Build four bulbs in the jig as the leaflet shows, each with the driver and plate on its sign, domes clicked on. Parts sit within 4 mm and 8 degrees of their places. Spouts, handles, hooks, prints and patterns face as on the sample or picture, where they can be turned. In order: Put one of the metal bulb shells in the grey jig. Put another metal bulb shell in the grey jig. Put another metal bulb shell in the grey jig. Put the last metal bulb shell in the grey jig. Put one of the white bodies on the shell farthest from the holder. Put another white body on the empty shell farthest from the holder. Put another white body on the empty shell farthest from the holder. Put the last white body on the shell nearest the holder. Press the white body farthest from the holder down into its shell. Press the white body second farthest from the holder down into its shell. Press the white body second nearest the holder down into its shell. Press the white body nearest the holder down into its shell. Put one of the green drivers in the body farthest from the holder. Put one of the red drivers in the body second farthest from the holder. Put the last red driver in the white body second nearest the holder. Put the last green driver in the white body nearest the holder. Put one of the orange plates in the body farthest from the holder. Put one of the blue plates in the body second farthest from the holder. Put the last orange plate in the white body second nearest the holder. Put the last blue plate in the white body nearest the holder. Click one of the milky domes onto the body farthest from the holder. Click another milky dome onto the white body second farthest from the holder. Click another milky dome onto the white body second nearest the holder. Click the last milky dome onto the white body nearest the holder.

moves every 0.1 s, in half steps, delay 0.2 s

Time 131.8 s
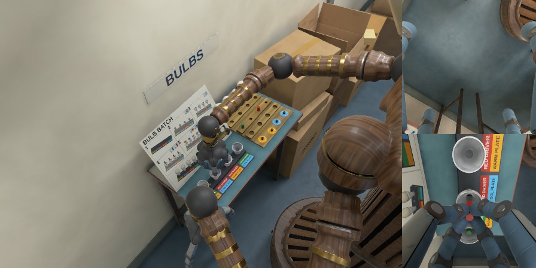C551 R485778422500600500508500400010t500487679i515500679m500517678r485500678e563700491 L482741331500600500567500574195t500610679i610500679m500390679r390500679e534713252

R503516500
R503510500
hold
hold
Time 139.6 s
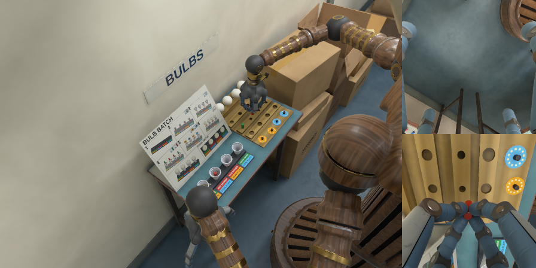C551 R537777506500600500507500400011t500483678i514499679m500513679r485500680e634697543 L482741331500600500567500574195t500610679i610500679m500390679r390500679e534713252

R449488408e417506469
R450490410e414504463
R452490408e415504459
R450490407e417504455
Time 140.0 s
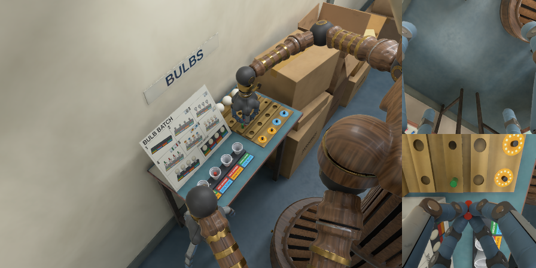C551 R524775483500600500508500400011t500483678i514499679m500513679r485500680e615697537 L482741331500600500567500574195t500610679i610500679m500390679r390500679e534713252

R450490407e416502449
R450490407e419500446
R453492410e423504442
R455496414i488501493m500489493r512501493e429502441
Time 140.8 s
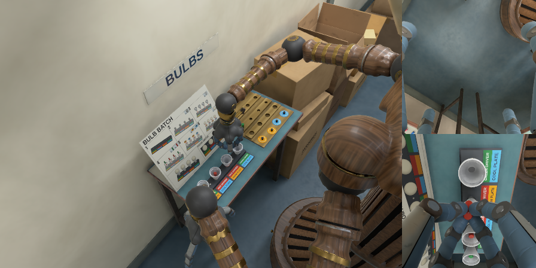C551 R502772444501600500508500400010t500484678i514499679m500513679r485500679e581698515 L482741331500600500567500574195t500610679i610500679m500390679r390500679e534713252

R497508486
R501502496
hold
hold
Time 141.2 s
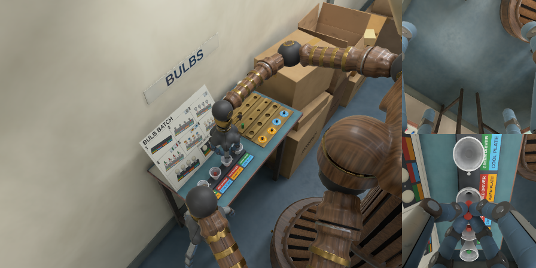C551 R499774439500600500508500400010t500484678i514500679m500513679r485500679e576699509 L482741331500600500567500574195t500610679i610500679m500390679r390500679e534713252

R503506500
R503516500
R504524501
R503530500
R503528500
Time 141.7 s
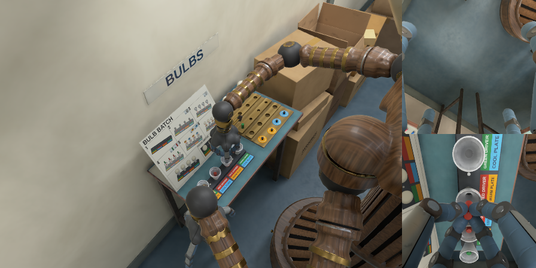C551 R499776439500600500508500400010t500484678i514500679m500513679r485500679e576700509 L482741331500600500567500574195t500610679i610500679m500390679r390500679e534713252

R503524500e497506494
R503516500
R503510500
R503504500
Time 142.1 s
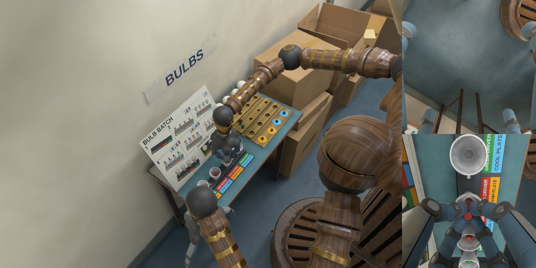C551 R499783439500600500508500400010t500484678i514500679m500513679r485500679e576703508 L482741331500600500567500574195t500610679i610500679m500390679r390500679e534713252

hold
hold
R503500500t500504498i493501496m500494497r507501496
R503502500t500501500i499500500m500499500r501500500
Rt500499500i501500500m500501500r499500500
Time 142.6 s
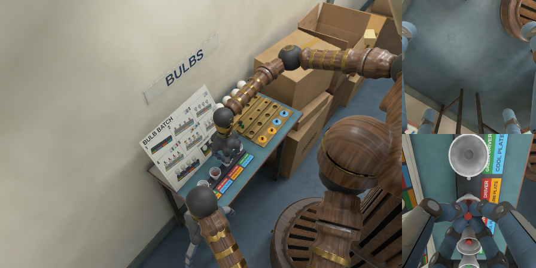C551 R499784439500600500508500400010t500484678i514500679m500513679r485500679e576704508 L482741331500600500567500574195t500610679i610500679m500390679r390500679e534713252

Rt500498500i502500500m500501500r498500500
Rt500498499i502500499m500502499r498500499
Rt500497499i503500499m500503499r497500499
R503494500t500496500i507500499m500507499r494500499
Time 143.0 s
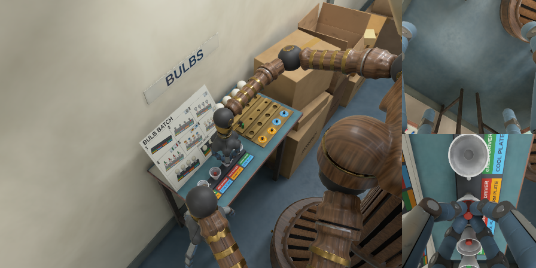C551 R499785439500600500508500400014t500482679i516500680m500515680r483500680e577704508 L482741331500600500567500574195t500610679i610500679m500390679r390500679e534713252

R503488500t500498501i506500500m500506500r496500500
R503484500t500499501i504500500
R503484500
R503490500
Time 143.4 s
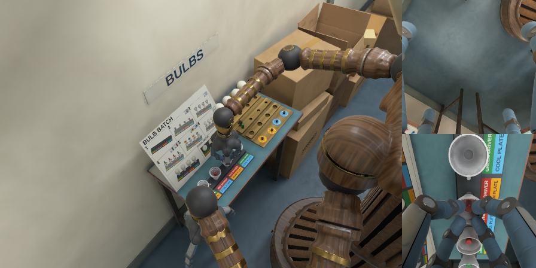C551 R499784439500600500508500400023t500478678i521500678m500520678r478500679e576704508 L482741331500600500567500574195t500610679i610500679m500390679r390500679e534713252

hold
hold
R506492508t500494500i505500500m500506500r495500500
R512488519t500492500i507500500m500507500r493500500
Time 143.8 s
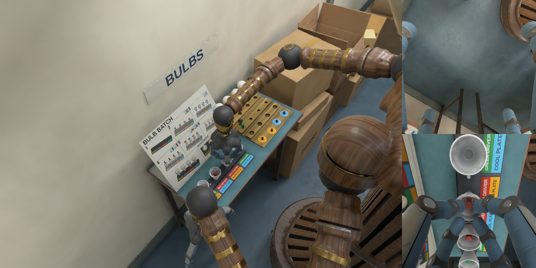C551 R499782439500600500508500400024t500478679i522500679m500522679r478500679e576703508 L482741331500600500567500574195t500610679i610500679m500390679r390500679e534714252

R517488535
R524492550t500497500
R530496567e541494541
R535500580e550494547
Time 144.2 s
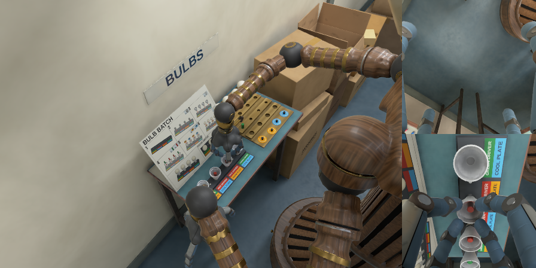C551 R501780443500600500508500400037t500471679i528500678m500528679r472500679e579702512 L482741331500600500567500574195t500610679i610500679m500390679r390500679e534713252

R540502589e558496549
R541506594e564498549
R543506595e567498546
R543508595e565498542
